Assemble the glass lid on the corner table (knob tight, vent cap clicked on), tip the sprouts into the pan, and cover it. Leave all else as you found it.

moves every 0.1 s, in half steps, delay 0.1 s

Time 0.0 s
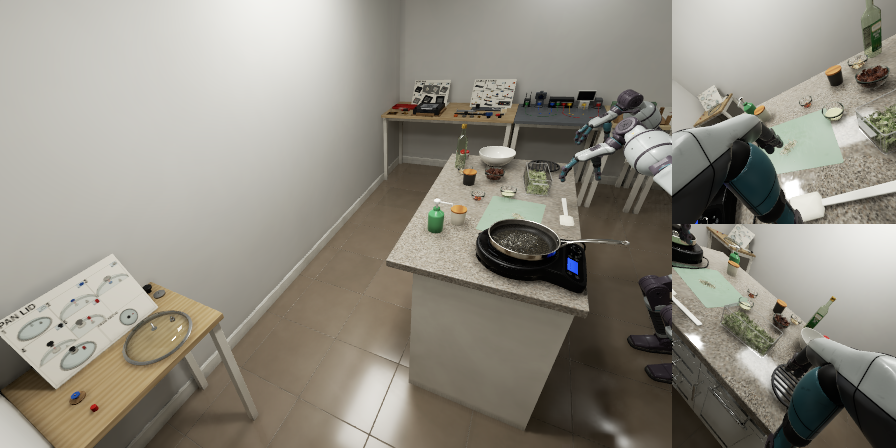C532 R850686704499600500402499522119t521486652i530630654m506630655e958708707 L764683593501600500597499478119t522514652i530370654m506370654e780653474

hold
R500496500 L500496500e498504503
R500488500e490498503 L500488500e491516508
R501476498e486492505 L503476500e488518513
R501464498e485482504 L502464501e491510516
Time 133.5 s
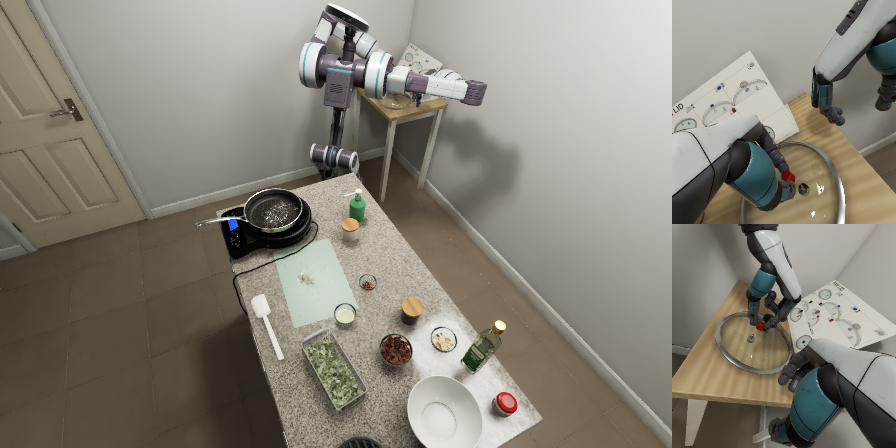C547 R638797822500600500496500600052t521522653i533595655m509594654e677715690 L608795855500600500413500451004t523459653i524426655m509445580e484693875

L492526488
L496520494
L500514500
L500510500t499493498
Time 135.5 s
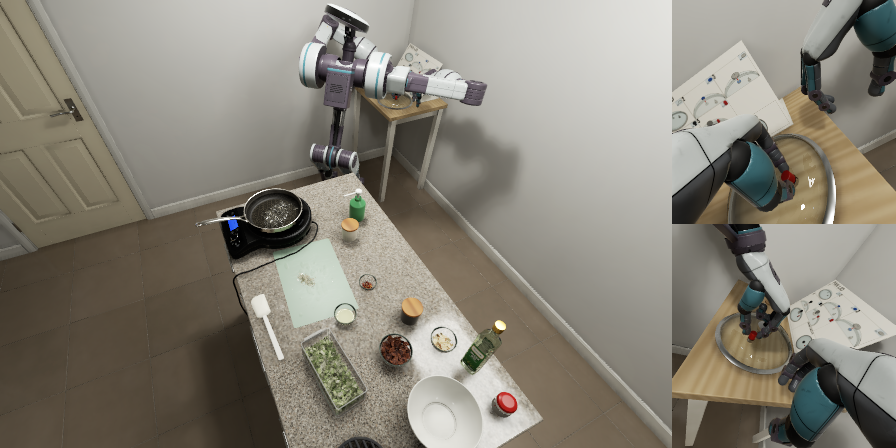C547 R638797822500600500496500600052t521522653i533595655m509594654e677715690 L606804853500600500413500451004t522460653i524425655m509445580e484699875

Lt500501500i500499500
Lt500501500
Lt500505500i499495500
Lt500507500i499493499m500499504
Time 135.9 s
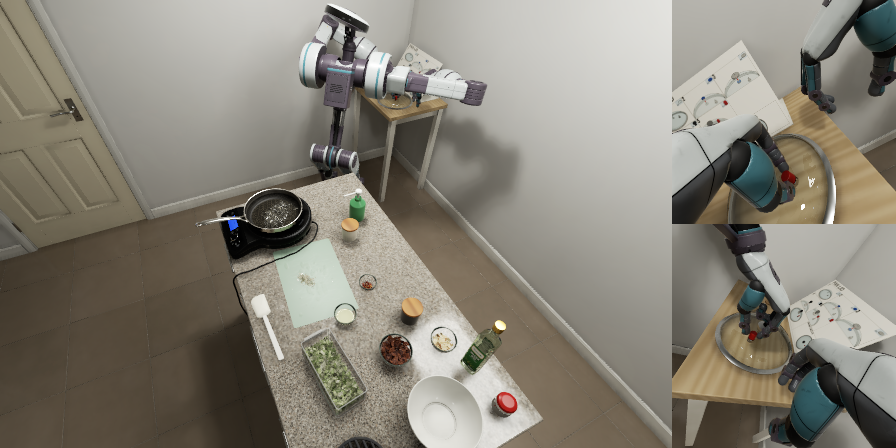C547 R638797822500600500496500600052t521522653i533595655m509594654e677715690 L606804853500600500413500451006t522461653i524424656m509445580e484699875

Lt500505500m500502508
Lt500501500m500501505
Li500499500m500500503
Lm500500503
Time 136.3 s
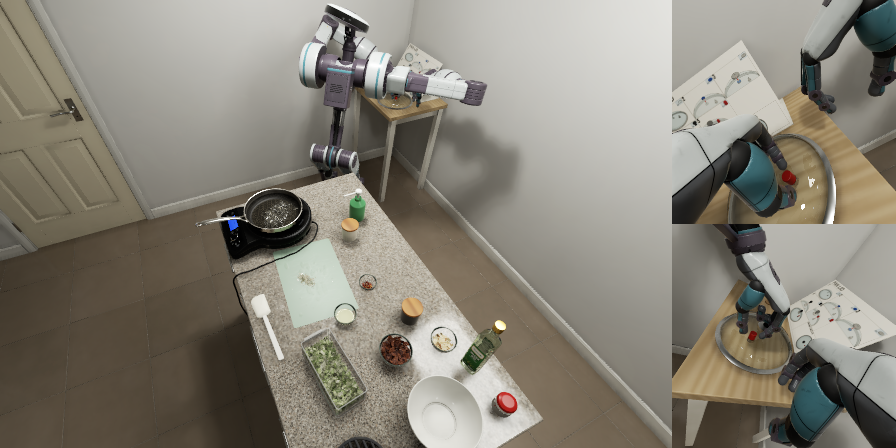C547 R638797822500600500496500600052t521522653i533595655m509594654e677715690 L606804853500600500413500451015t521467653i523417655m509446586e484699875

L500496500m500500503
L500486500i500501500m500500503
L500478500m500500503
L500476500
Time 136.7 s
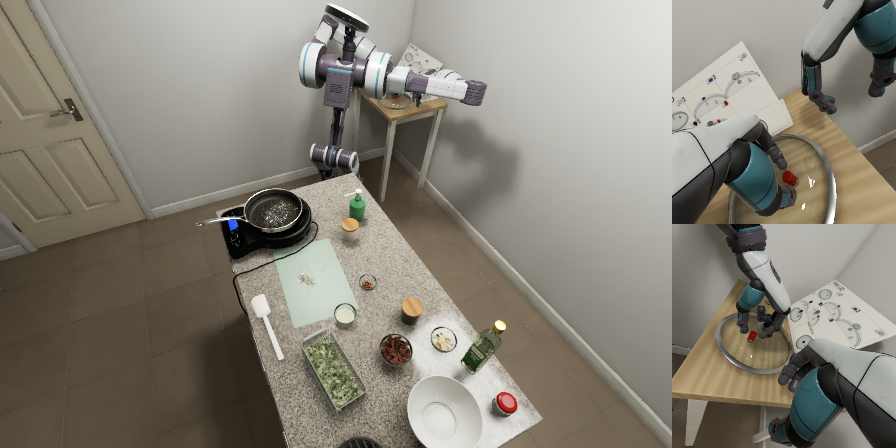C547 R638797822500600500496500600052t521522653i533595655m509594654e677715690 L606803853500600500413500451014t522466653i523417655m509446589e484699875

L500480500m500500503
hold
hold
hold
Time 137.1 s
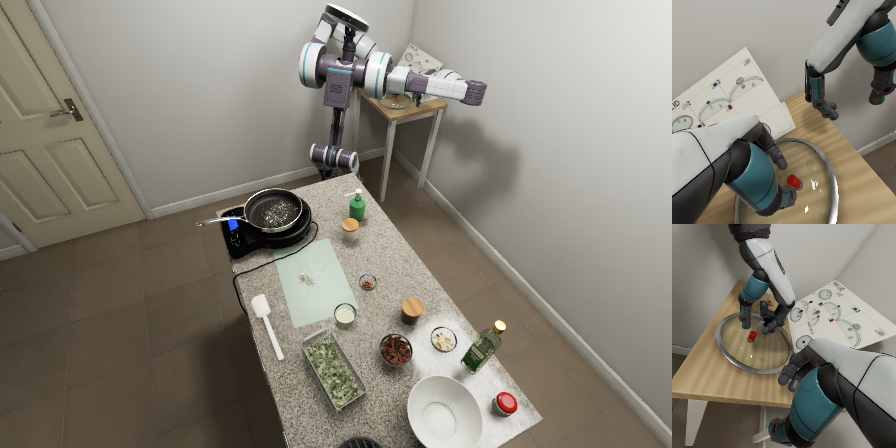C547 R638797822500600500496500600052t521522653i533595655m509594654e677715690 L606799853500600500413500451014t522466653i523418655m509446593e483696875

hold
Lt500498500i500501500
Lt500495500i500504500
Lt500495500i500504500
Lt500495500i501505500
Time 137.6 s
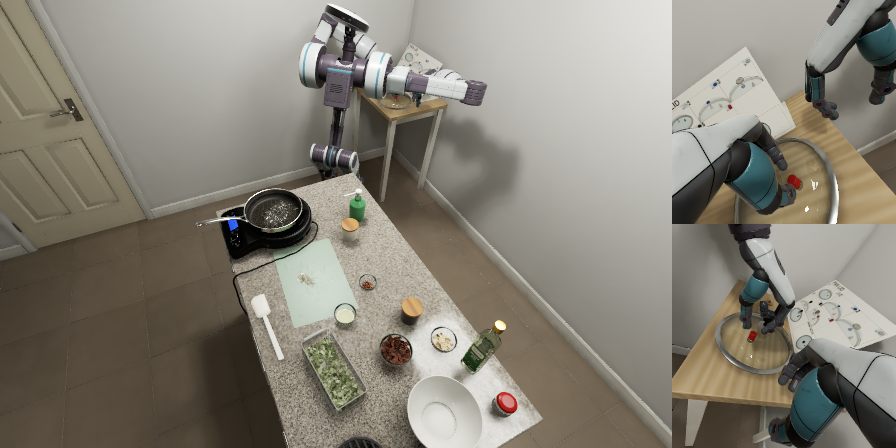C547 R638797822500600500496500600052t521522653i533595655m509594654e677715690 L606799853500600500413500451010t522463653i523420655m509446593e483696875

Lt500496500i501505500
Lt500496500i501505500
Lt499496500i500505500
Lt499495500i500504500
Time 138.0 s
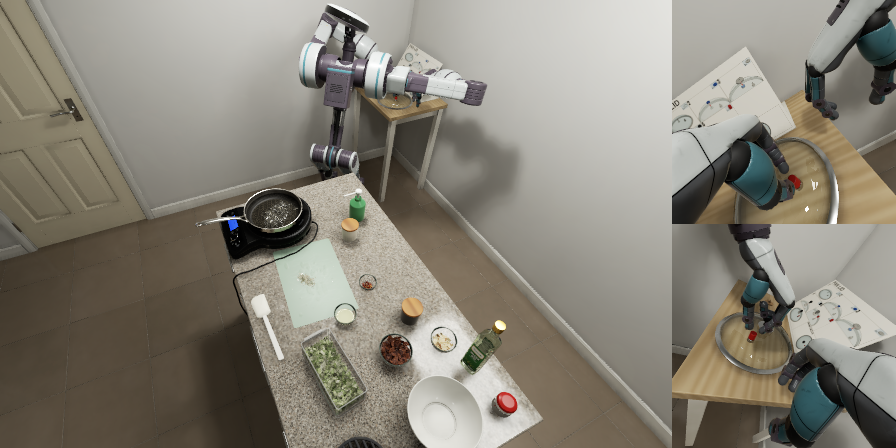C547 R638797822500600500496500600052t521522653i533595655m509594654e677715690 L606799853500600500413500451002t522458653i524426655m509446593e483696875

Lt499495500i500505500
Lt500495500i500505500
Lt500495500i500505500
Lt500499500i500502500
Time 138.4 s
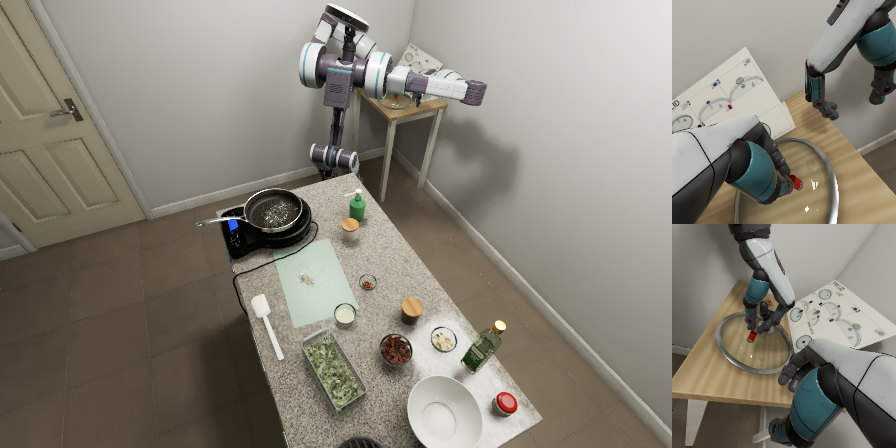C547 R638797822500600500496500600052t521522653i533595655m509594654e677715690 L606799853500600500413500451000t521452653i524432655m509446593e483696875

Lt501494498i501506498m500500499
L500504500t501489496i502512496m500501496
L500508500t501487496i502512496
L500510500t501496499i501504499m500500496
L500510500t501497499i501502499m500500496
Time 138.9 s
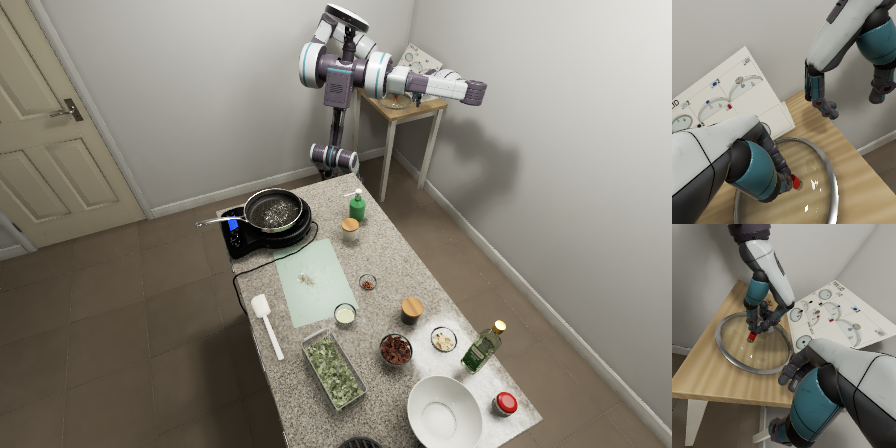C547 R638797822500600500496500600052t521522653i533595655m509594654e677715690 L606800853500600500413500451000t521450653i525435655m509446590e484697875

L500510500t501498499m500500496e502502500
L500512500t501493498i501507498m500500497e508502498
L500516500t501488496i502512496m500499497
L500518498t501486495i502514495m500500497
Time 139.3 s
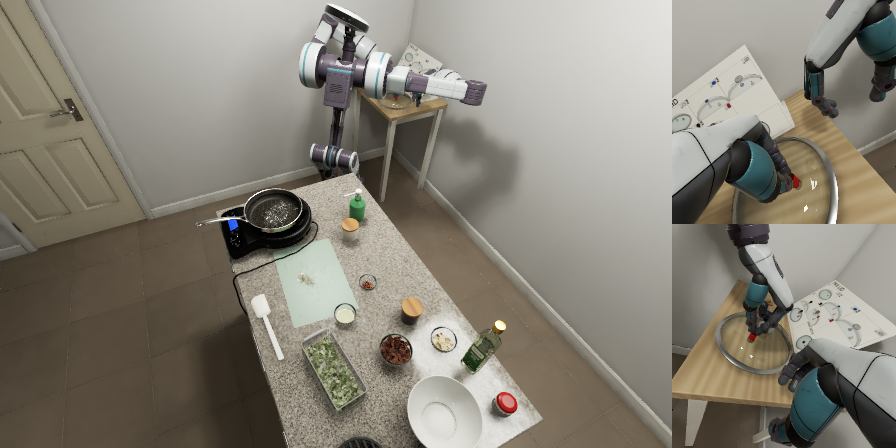C547 R638797822500600500496500600052t521522653i533595655m509594654e677715690 L607801853500600500413500451000t521450653i525434655m509446585e484697875

Lm500500497
Lm500500497
Lm500499497
hold
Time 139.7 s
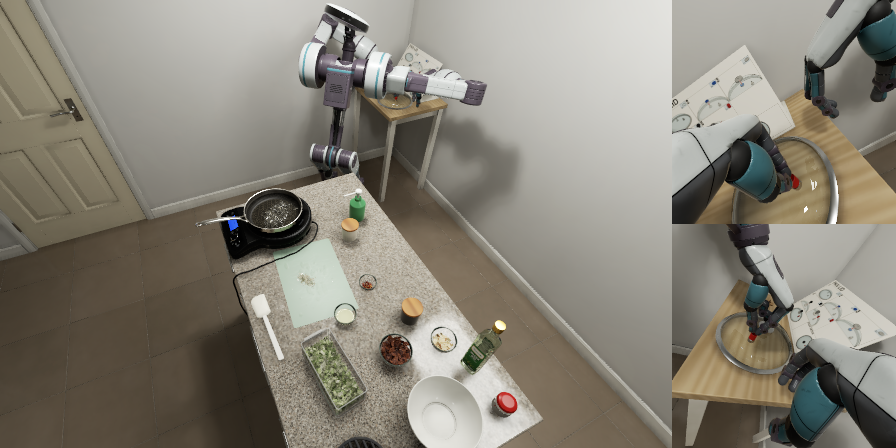C547 R638797822500600500496500600052t521522653i533595655m509594654e677715690 L607801853501600500413501451000t521450653i525435655m509446581e484697875

Lm500499498
L498510498
L498496498
L498476498
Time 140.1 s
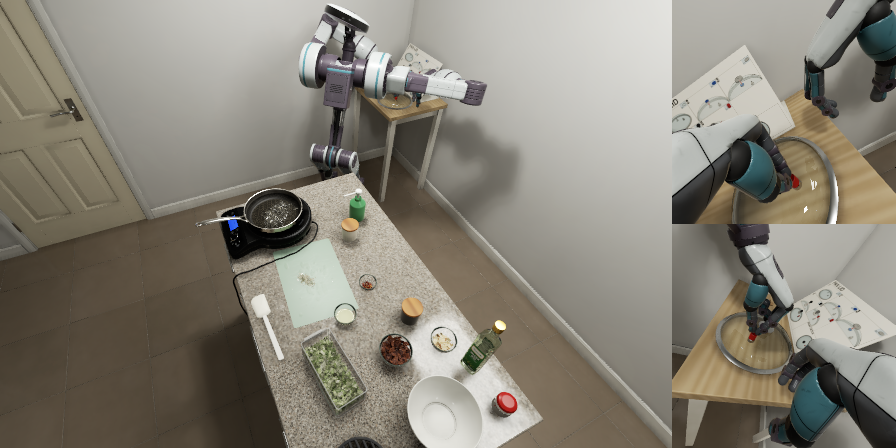C547 R638797822500600500496500600052t521522653i533595655m509594654e677715690 L607801853500600500413500451000t521449653i525435655m509444579e484697875

L500456500e494462496
L500448500i502513495
L500458498
L500476498
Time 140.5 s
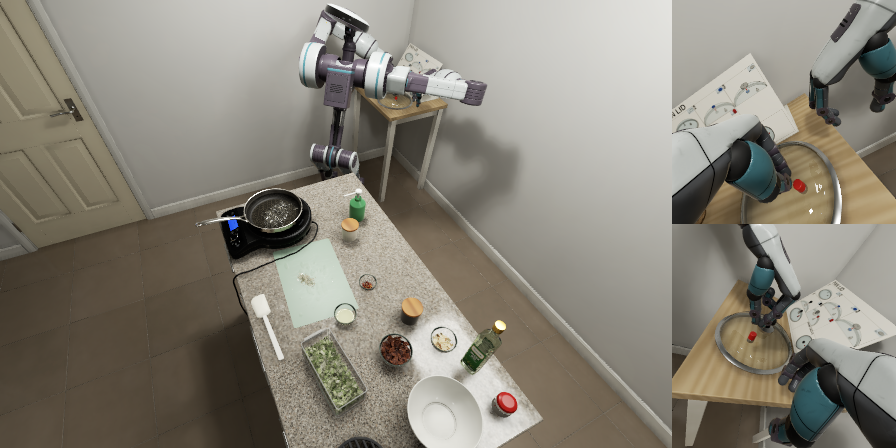C547 R638797822500600500496500600052t521522653i533595655m509594654e677715690 L606793853500600500413500451000t521449653i525435655m509444578e483692875

L500490502
L500498502
Lt502488496i502511496m500499499
Lt501497499i500503499m500499497
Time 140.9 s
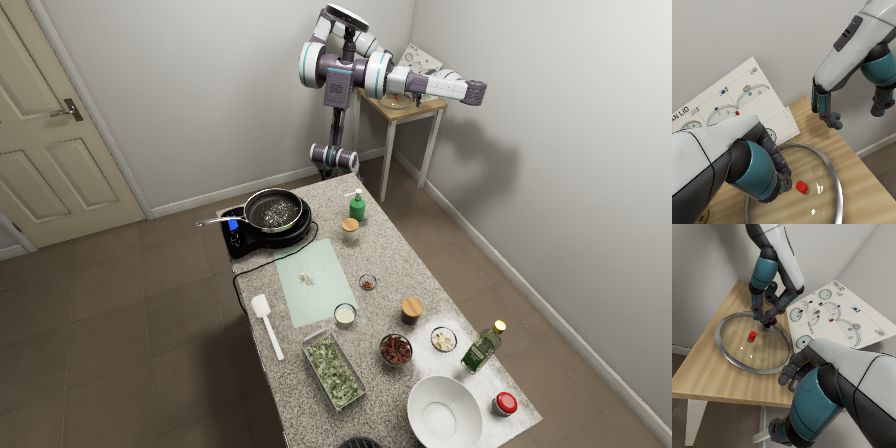C547 R638797823500600500496500600052t521522653i533595655m509594654e677715690 L606790853500600500413500451000t521449653i525435655m509444578e482690874

Lt501498499i500501500m500499500
Lt500504501i500492502m500502504
Lt500521504i500480504m499504524
Lt498546503i503459503m498479562
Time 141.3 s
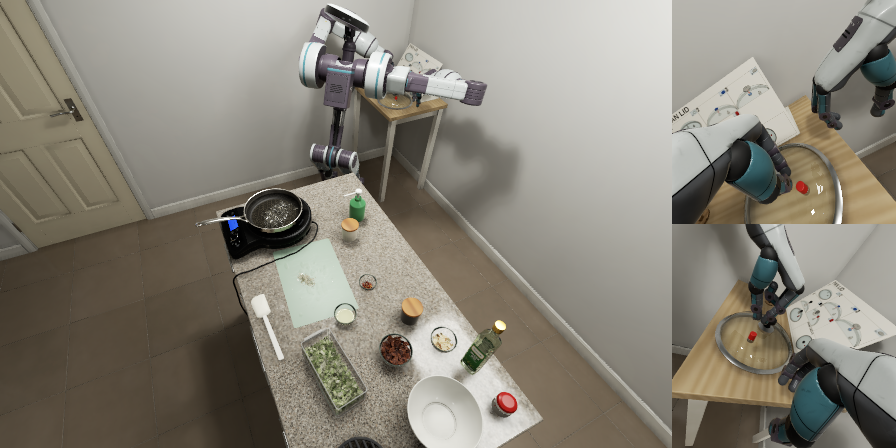C547 R638797822500600500496500600052t521522653i533595655m509594654e677715690 L606790853500600500413500451000t521452653i525430656m509445580e482690874

Lt501546500i506451498m500436569
Lt502539496m501429548
Lt502525495i505482497m502448514
Li504487496m501477500
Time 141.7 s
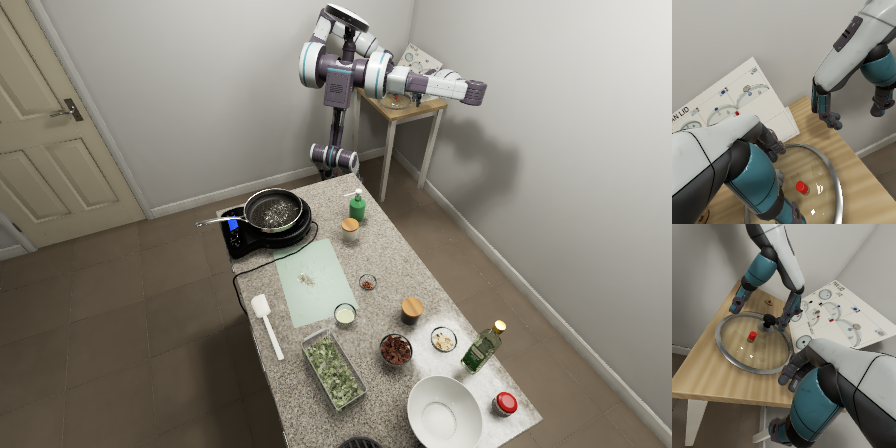C547 R638797822500600500496500600052t521522653i533595655m509594654e677715690 L606790853500600500413500451100t522505654i531383657m508384655e482690874

Li503488496
Lt500501500
L500498500t500499500i500496499m500502500
L500480502500496500500t500495501i500501499m500506500
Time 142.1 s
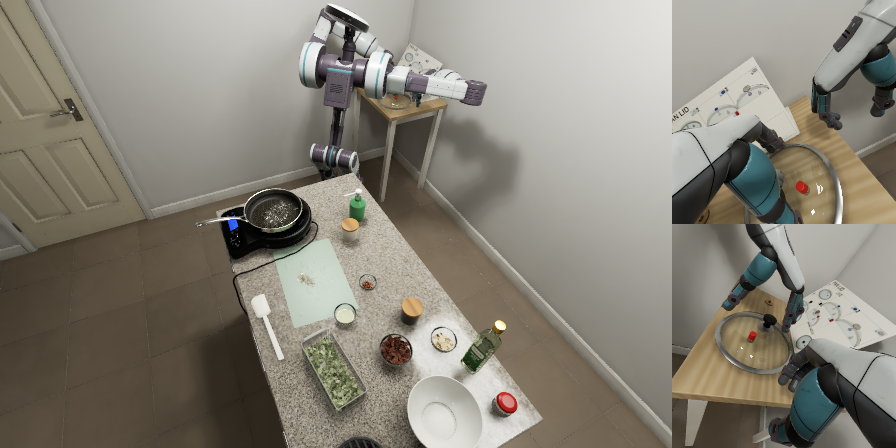C547 R638797822500600500496500600052t521522653i533595655m509594654e677715690 L606790853500600500413500451119t522514652i534376655m509370654e482690874

L502458506500492500500t500492501i500505499m500509500e498468494
L504460518500482500500t500490501i500508499m500510500e502472494
L504482528500470500500t500489501i500509500m500511501e514486494
L506502534500462500500t500491500i500510500m500511500
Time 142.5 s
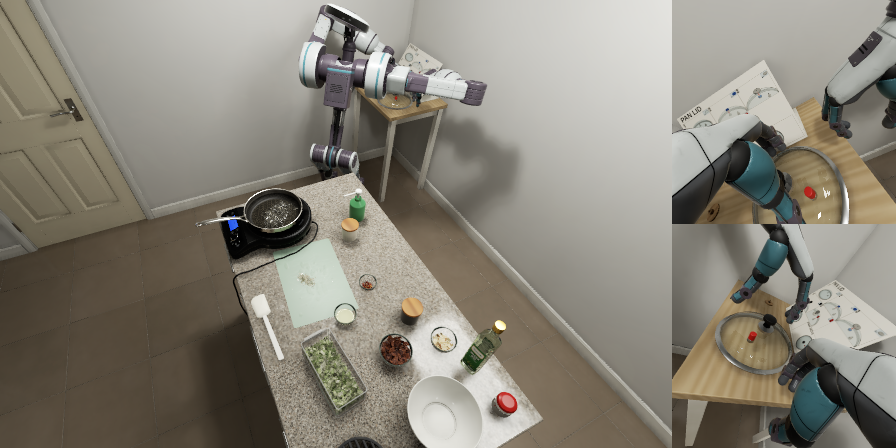C547 R638797822500600500496500600052t521522653i533595655m509594654e677715690 L607784856500600500418500443103t522505653i533382654m509381654e482685874

L508508538500460500500t499495499i500510500m500511500
L508512538500460500500t499498498i500510500m500511500
L508510536502460500500t500495500i500510500m500511500
L508508536502462500500t500492500i500505500m500505500e532506494
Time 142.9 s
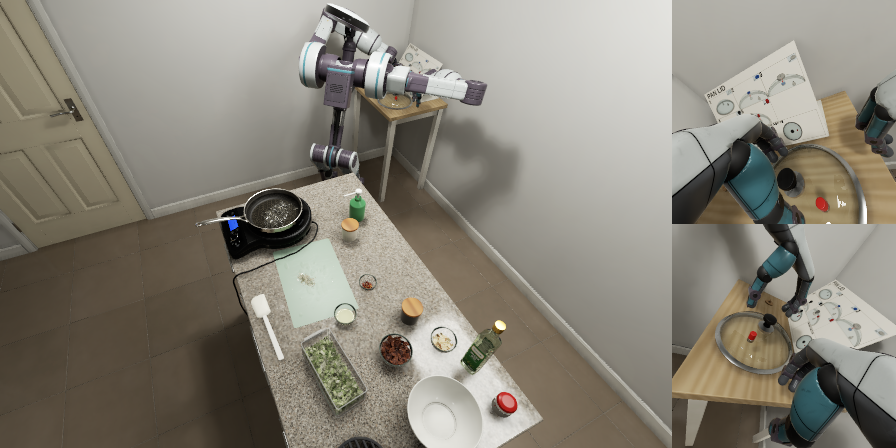C547 R638797823500600500496500600052t521522653i533595655m509594654e677715690 L608786863500600499436500423081t521497653i533395655m509395655e486688873

L506508532502464502500t500490500i500504500m500503500e534502492
L506506526502470502500t500499500i500501500e526502494
L504504518502480500500t500495500i500505500m500505499e518504496
L502504510500490500500t500499500i500501500m500501500
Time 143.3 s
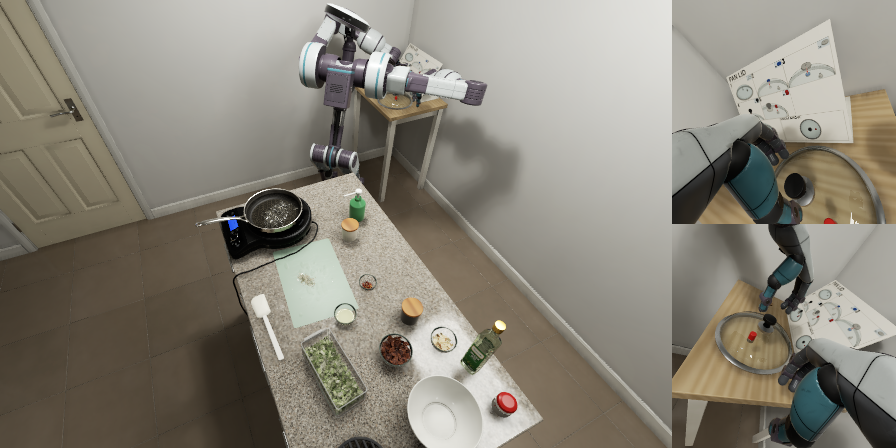C547 R638797822500600500496500600052t521522653i533595655m509594654e677715690 L609787869500600500456500410069t521489653i533400655m509400655e492689872

Lt500496500
Lt500497500i501500500m501500500
Lt501488499i500505499m500505499
Lt500498500i500499500m500499500
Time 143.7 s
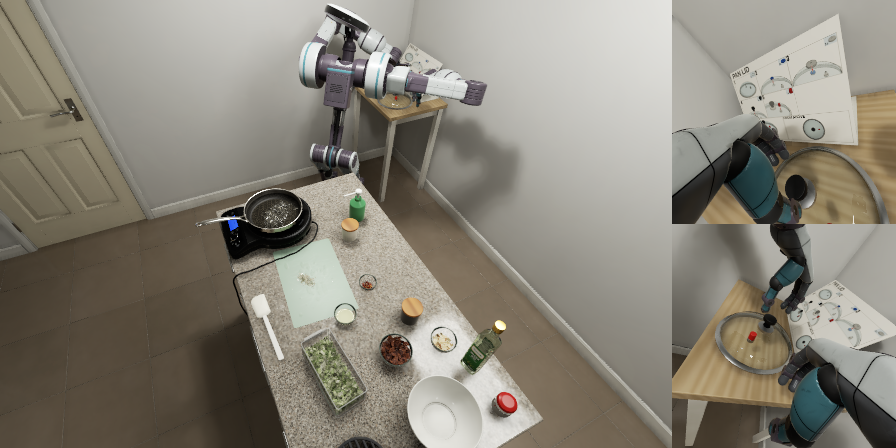C547 R638797822500600500496500600052t521522653i533595655m509594654e677715690 L609787870500600500458500409063t521485653i534402655m509402654e493690872

L500510500t500498500i500501500m500501500
L496530500t499500500
L494544500t500492500i500505500m500504500
L496544500t500498500i500502500m500502500e506522502
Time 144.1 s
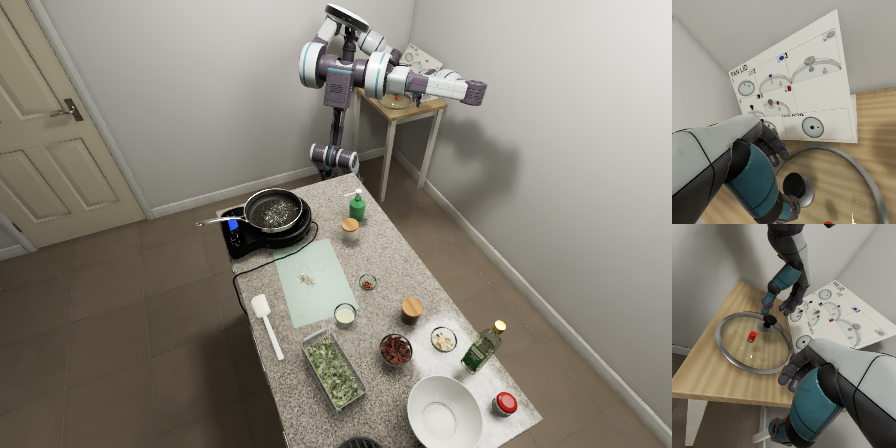C547 R638797822500600500496500600052t521522653i533595655m509594654e677715690 L609791870500600500458500409056t521480653i534404654m509404654e493691872

L498534500t500494500i500503500m500503500
L500528500t500502500i500499500m500500501
L500522500
Li500499500m500499500
